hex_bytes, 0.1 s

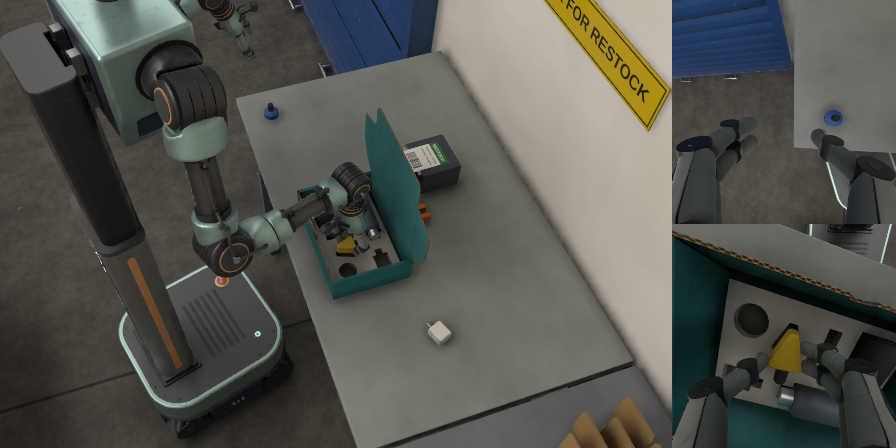R 33 1416 933, 0 100 -1, -63 1 78, 32, tips 0 -25 145, 12 24 146, -12 25 147. L -240 1276 1497, 30 91 28, 27 20 -94, 58, tips 0 38 145, 12 -37 147, -12 -37 147. Base. Camera 1475, 0 82 57, 100 0 0

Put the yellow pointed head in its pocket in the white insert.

8097FB820800801825DE180080080080080080080080080080080080080080080088D800800800800800800800800800800800800
